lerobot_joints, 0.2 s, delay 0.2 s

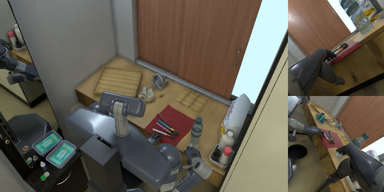R joints -52 -14 100 137 72 -111 -45, 287 -234 933, 15 14 -98, 71 67 21, 96, tips 15 -12 123, 21 106 124, 4 106 125, -13 107 122, -28 104 102. L joints 26 39 -140 99 -46 -105 116, 363 28 778, 67 -1 -75, -75 0 -67, 85, tips 15 2 125, 21 -97 126, 4 -99 125, -12 -96 122, -28 -96 106. Torso joints 551. Base. Camera -453 -498 2235, 55 43 -72, 60 -80 -1
{"right_j1.pos": -52.0, "right_j2.pos": -14.2, "right_j3.pos": 100.0, "right_j4.pos": 136.7, "right_j5.pos": 72.4, "right_j6.pos": -111.1, "right_j7.pos": -45.0, "right_grip.pos": 100, "right_thumb_x.pos": 14.9, "right_thumb_y.pos": -12.0, "right_thumb_z.pos": 123.1, "right_index_x.pos": 21.1, "right_index_y.pos": 105.6, "right_index_z.pos": 124.2, "right_middle_x.pos": 4.0, "right_middle_y.pos": 106.3, "right_middle_z.pos": 125.3, "right_ring_x.pos": -12.5, "right_ring_y.pos": 106.7, "right_ring_z.pos": 121.6, "right_little_x.pos": -28.1, "right_little_y.pos": 104.4, "right_little_z.pos": 102.2, "left_j1.pos": 25.7, "left_j2.pos": 38.8, "left_j3.pos": -140.4, "left_j4.pos": 98.8, "left_j5.pos": -46.1, "left_j6.pos": -105.3, "left_j7.pos": 115.9, "left_grip.pos": 88, "left_thumb_x.pos": 14.8, "left_thumb_y.pos": 1.9, "left_thumb_z.pos": 125.2, "left_index_x.pos": 21.0, "left_index_y.pos": -96.9, "left_index_z.pos": 126.5, "left_middle_x.pos": 4.1, "left_middle_y.pos": -98.6, "left_middle_z.pos": 125.2, "left_ring_x.pos": -12.5, "left_ring_y.pos": -96.3, "left_ring_z.pos": 121.9, "left_little_x.pos": -27.9, "left_little_y.pos": -96.5, "left_little_z.pos": 106.4, "t1.pos": 551.0, "forward.pos": 0.0, "left.pos": 0.0, "turn_left.pos": 0.0}

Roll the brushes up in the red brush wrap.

{"right_j1.pos": -52.0, "right_j2.pos": -14.1, "right_j3.pos": 100.0, "right_j4.pos": 136.7, "right_j5.pos": 72.4, "right_j6.pos": -111.1, "right_j7.pos": -45.0, "right_grip.pos": 100, "right_thumb_x.pos": 14.9, "right_thumb_y.pos": -12.0, "right_thumb_z.pos": 123.1, "right_index_x.pos": 21.1, "right_index_y.pos": 105.6, "right_index_z.pos": 124.3, "right_middle_x.pos": 3.9, "right_middle_y.pos": 106.3, "right_middle_z.pos": 125.3, "right_ring_x.pos": -12.6, "right_ring_y.pos": 106.7, "right_ring_z.pos": 121.6, "right_little_x.pos": -28.2, "right_little_y.pos": 104.3, "right_little_z.pos": 102.2, "left_j1.pos": 25.8, "left_j2.pos": 39.6, "left_j3.pos": -139.6, "left_j4.pos": 99.5, "left_j5.pos": -45.7, "left_j6.pos": -104.9, "left_j7.pos": 115.3, "left_grip.pos": 84, "left_thumb_x.pos": 14.8, "left_thumb_y.pos": 0.9, "left_thumb_z.pos": 124.4, "left_index_x.pos": 21.1, "left_index_y.pos": -93.7, "left_index_z.pos": 125.0, "left_middle_x.pos": 4.1, "left_middle_y.pos": -92.7, "left_middle_z.pos": 125.2, "left_ring_x.pos": -12.5, "left_ring_y.pos": -91.1, "left_ring_z.pos": 121.9, "left_little_x.pos": -27.7, "left_little_y.pos": -92.4, "left_little_z.pos": 108.3, "t1.pos": 551.2, "forward.pos": 0.0, "left.pos": 0.0, "turn_left.pos": 0.0}
